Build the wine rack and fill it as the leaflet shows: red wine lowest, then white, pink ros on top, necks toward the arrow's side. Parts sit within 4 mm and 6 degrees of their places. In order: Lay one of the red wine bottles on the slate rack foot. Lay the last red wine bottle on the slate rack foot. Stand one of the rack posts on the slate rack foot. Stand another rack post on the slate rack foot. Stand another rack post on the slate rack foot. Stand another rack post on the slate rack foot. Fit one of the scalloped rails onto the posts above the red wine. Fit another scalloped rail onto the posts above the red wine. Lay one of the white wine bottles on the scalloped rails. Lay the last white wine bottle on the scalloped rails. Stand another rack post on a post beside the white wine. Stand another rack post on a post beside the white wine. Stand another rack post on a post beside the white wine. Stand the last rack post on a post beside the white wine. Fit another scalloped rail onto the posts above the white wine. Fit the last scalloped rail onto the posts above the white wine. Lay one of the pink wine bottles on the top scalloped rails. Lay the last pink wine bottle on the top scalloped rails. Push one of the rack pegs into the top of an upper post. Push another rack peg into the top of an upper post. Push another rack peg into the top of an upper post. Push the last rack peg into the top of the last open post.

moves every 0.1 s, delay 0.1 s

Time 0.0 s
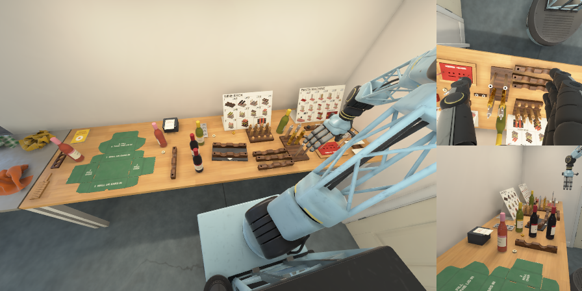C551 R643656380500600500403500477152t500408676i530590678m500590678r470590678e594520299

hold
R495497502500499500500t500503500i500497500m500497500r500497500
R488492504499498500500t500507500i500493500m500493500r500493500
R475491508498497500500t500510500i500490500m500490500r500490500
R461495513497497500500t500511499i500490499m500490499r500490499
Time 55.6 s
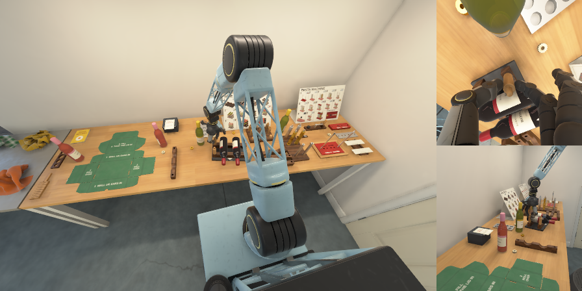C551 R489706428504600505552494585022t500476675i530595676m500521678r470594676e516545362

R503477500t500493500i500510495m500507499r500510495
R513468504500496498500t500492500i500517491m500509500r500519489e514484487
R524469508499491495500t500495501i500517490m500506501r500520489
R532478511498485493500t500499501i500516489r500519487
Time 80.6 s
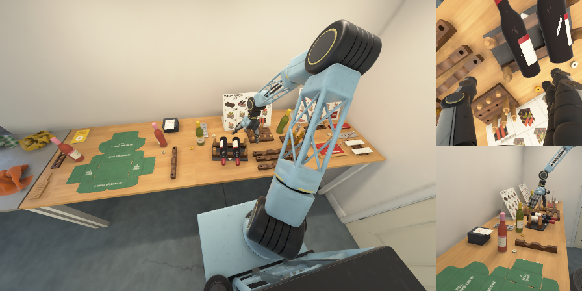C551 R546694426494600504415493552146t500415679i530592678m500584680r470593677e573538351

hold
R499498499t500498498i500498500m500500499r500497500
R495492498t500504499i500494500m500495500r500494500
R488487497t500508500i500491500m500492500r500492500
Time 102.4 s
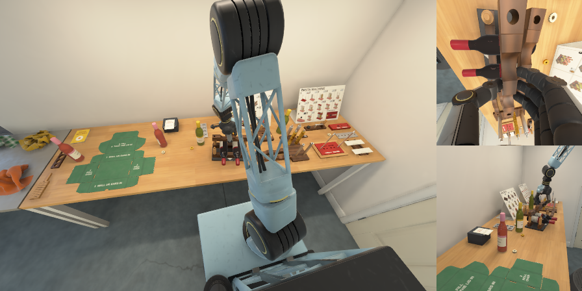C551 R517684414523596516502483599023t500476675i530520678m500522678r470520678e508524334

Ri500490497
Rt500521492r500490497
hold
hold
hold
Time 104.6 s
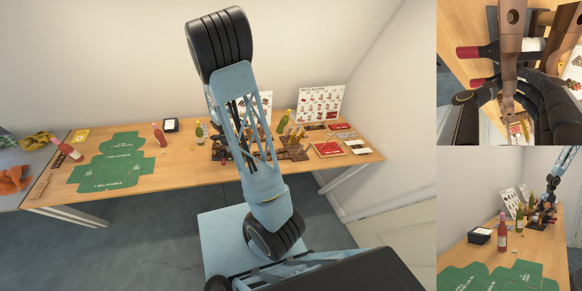C551 R516697404526595517505481598022t500476675i530520678m500522678r470520678e496530336

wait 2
Rt500515495i500493498m500491497r500492498
R501500500t500505498i500497499m500497499r500497499
Rt500499500i500501500m500501500r500501500
hold
Ri500501500m500501500r500501500
R500499500t500499500i500501500m500501500r500501500
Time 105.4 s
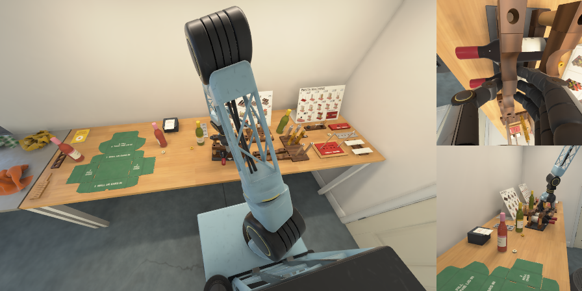C551 R516697404526595518505480598026t500475676i530522678m500524678r470522678e496530336

R500489500t500497500i500503500m500503500r500503500
R498478500t500493500i500508500m500507500r500509500
R487468503500499500500t500489500i500511500m500509500r500512500
R473465507500498498500t500488500i500512500m500511500r500512500
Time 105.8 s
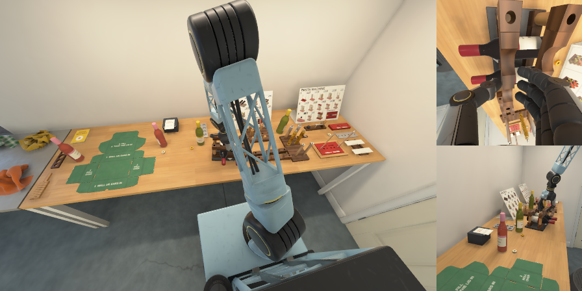C551 R516691404526595518505480598034t500471676i530526678m500528678r470527678e498527334

R461465510501496494500t500488500i500512500m500511500r500512500
R454468510501494491500t500488500i500512500m500512500r500511500
R449473506501492489500t500488500i500512500m500512500r500512500
R446480500501491488500t500487500i500512500m500512500r500512500
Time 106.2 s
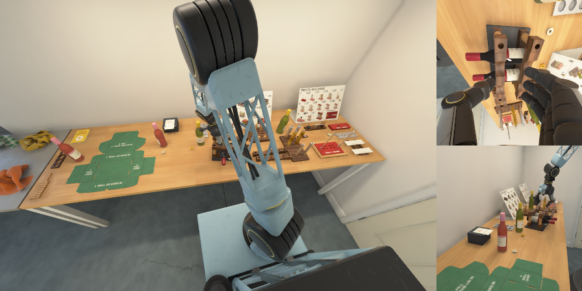C551 R500677408533592520497479598061t500457676i530541678m500541678r470541678e495523324

R444486494501491488500t500487500i500512500m500512500r500512500e467509484
R443491490501491488500t500489500i500511500m500510500r500510500e467512486
R443496487500492488500
R443499484500492488500
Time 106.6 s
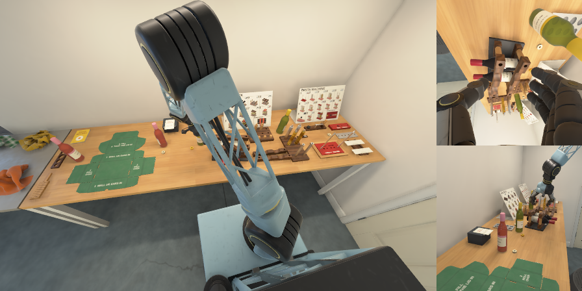C551 R477671405544586526481480596087t500444676i530554678m500555678r470554678e482526317

R443502485500492488500
R444505488499492487500
R445511498499493487500
R448518508499493487500
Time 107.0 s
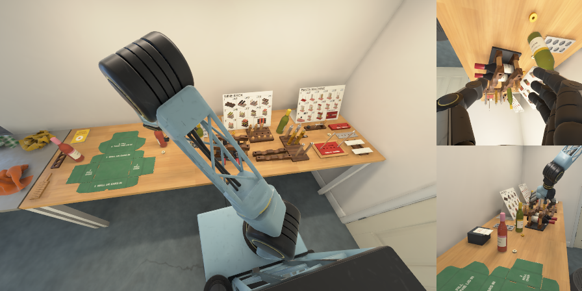C551 R454672400556577531468486594091t500442676i530556678m500556678r470556678e466535313

R460525524499493488500
R473530536498493488500
R485533545498494488500
R492533546499494489500
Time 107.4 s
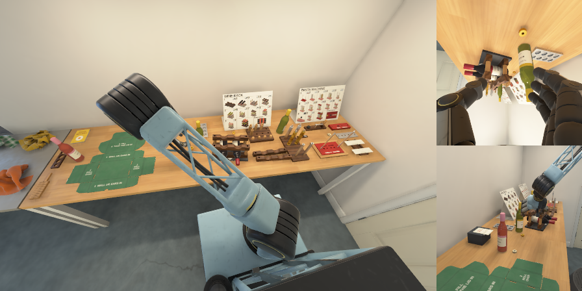C551 R439682410565567534458495591092t500442676i530557678m500556678r470556678e449554319

R498530542500496493500
R504526535500497497500
R509519524
R511513513
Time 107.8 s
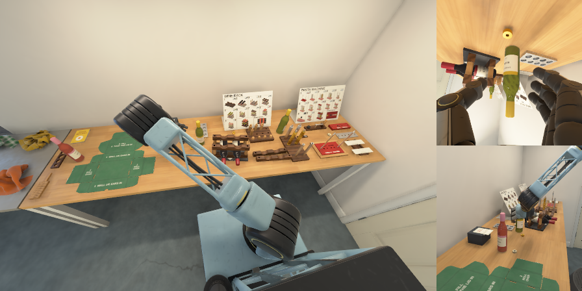C551 R439694426570561536454500589092t500442676i530557678m500557678r470556678e442574330

R508506504
hold
hold
hold
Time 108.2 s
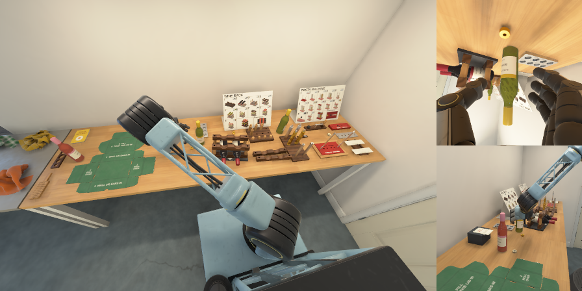C551 R441696428570561537453500588092t500442676i530557678m500557678r470556678e442576332

R507506505t500502500i500499500m500499500r500499500
R514512509t500505500i500495500m500495500r500495500
R521518512i500492500m500492500
R523519513t500505500i500495500m500495500r500495500
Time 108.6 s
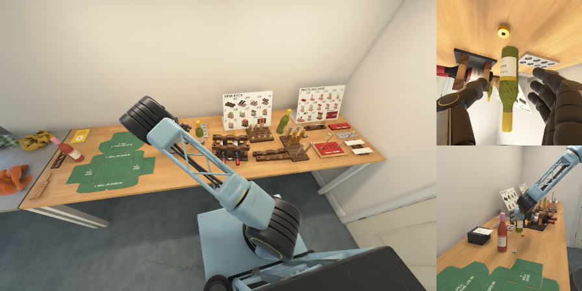C551 R445699430570561537453500588087t500444676i530554678m500554678r470554678e443577333

R525521513t500505500i500495500m500495500r500495500
R524522513t500505500i500496500m500496500r500495500
R522519512t500501500i500499500m500499500r500499500
R518515509t500507500i500496500m500496500r500497500
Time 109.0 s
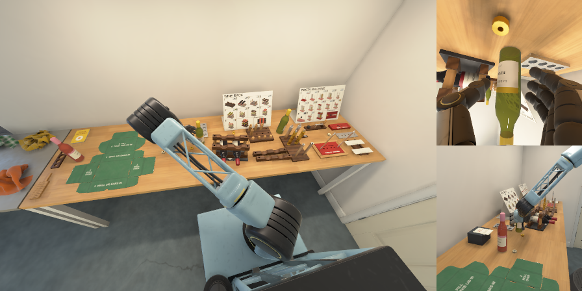C551 R454708435570561537453500588076t500449676i530548678m500548678r470548678e444582338

R514511507t500501500i500499500m500499500r500499500
R510508505t500503500i500498500m500498500r500498500
Rt500499500r500499500
Rt500499500
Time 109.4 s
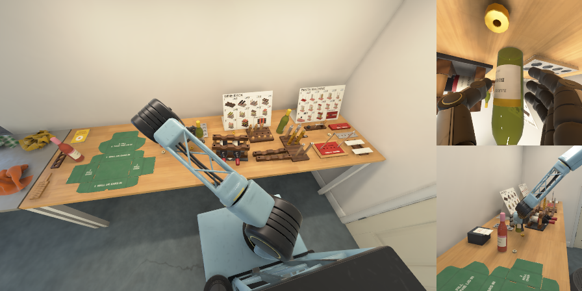C551 R460713438570561537453500588072t500451676i530547678m500547678r470547678e444585341

R500500500t500499500
Rt500501500
Rt500501500
Rt500501500
Rt500503500i500496500m500496500r500496500
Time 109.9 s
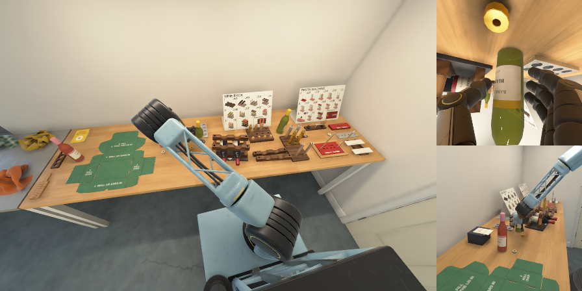C551 R460713438569562537453500588072t500451676i530546678m500546678r470547678e444585342

Rt500507500i500493500m500493500r500493500
Rt500510500i500490500m500490500r500490500
Rt500512500i500489500m500489500r500489500
Rt500512500i500488500m500488500r500488500
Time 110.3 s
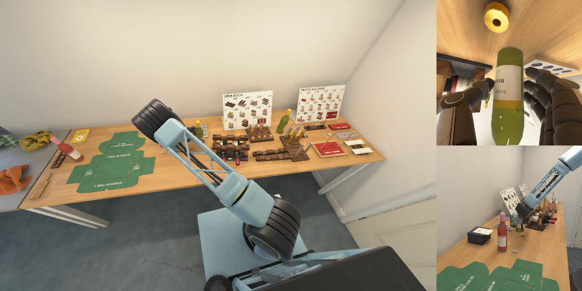C551 R460713438569562537453500588058t500458676i530539678m500539678r470539678e444585342

Rt500502499i500499499m500499499r500499499
Rt500512496i500495498m500494498r500497498
Rt500524492i500489496m500488496r500493497
Rt500529490i500485496m500484496r500488497
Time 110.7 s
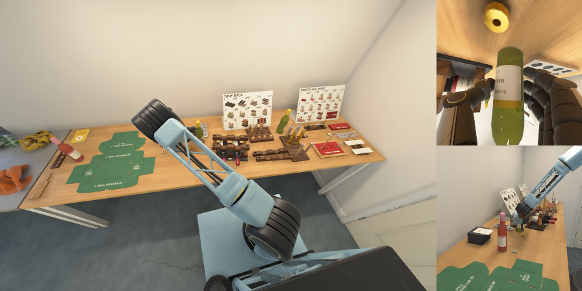C551 R460713438569562537453500588052t500462676i530536678m500537678r470533677e444585342

Rt500527491
Rt500529491i500482496m500480496r500490498
Rt500528491
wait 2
R501488499500501501500
R502477498500502503500
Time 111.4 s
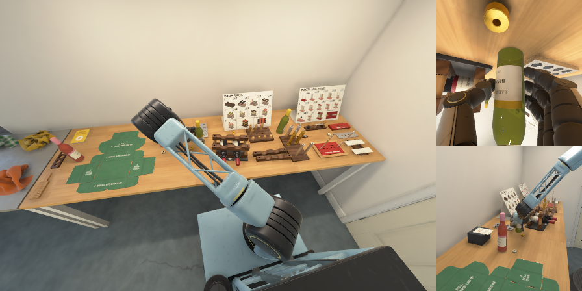C551 R460713438569562537453499588050t500464675i530536678m500537678r470529677e444585342

R506470496501505508500
R509471493502508513500
R511475493503510516500
R510479493504511517500e528461502
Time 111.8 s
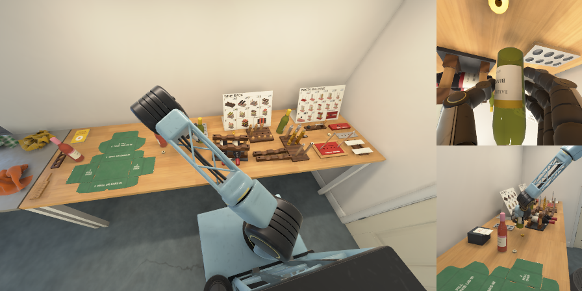C551 R462703436563570534461492592050t500464675i530536678m500537678r470529677e450573340

R509482494504512517500
R508483494504512517500
R509483494504512516500
R509482494504512516500
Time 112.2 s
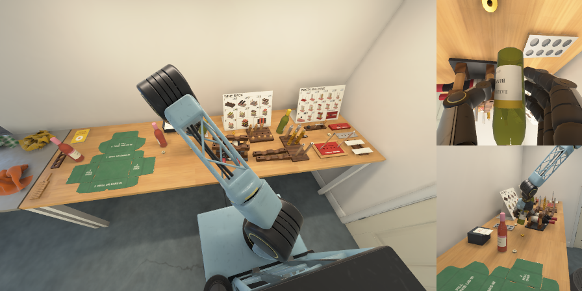C551 R465696434550582529480479596050t500464675i530536678m500537678r470529677e461558340

R509483495504512516500
R509483494504512516500
R509483493504512515500
R509483493505513515500
